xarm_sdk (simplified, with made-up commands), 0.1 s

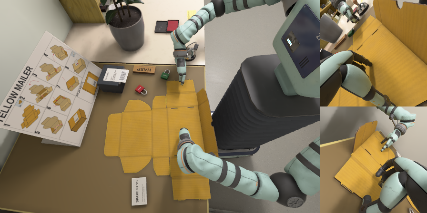R 438 -86 26, 2 18 -98, 9 98 18, 29, tips 13 11 91, 13 68 91, 5 36 62. L 458 213 11, 0 -1 -100, -12 99 -1, 61, tips 13 11 103, 13 -88 104, 5 -36 63. Base. Camera 520 371 680, 5 -44 -90, -100 4 -7
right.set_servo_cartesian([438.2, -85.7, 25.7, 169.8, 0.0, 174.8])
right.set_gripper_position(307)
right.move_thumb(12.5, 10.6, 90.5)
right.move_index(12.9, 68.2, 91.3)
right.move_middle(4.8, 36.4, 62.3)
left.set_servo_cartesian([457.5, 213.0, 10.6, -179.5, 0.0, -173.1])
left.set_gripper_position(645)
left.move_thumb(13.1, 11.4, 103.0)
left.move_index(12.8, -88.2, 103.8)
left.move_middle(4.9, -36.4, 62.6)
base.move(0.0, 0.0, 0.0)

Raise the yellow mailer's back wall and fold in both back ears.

right.set_servo_cartesian([441.7, -83.8, 19.2, 170.3, 0.0, 175.3])
right.set_gripper_position(302)
right.move_thumb(12.1, 10.4, 90.0)
right.move_index(13.4, 68.1, 91.6)
right.move_middle(4.8, 36.4, 62.4)
left.set_servo_cartesian([458.2, 214.5, 1.9, -179.8, -0.1, -173.3])
left.set_gripper_position(487)
left.move_thumb(10.5, 0.0, 105.8)
left.move_index(14.0, -74.2, 106.8)
left.move_middle(4.9, -36.4, 63.1)
base.move(-0.1, 0.2, 0.0)
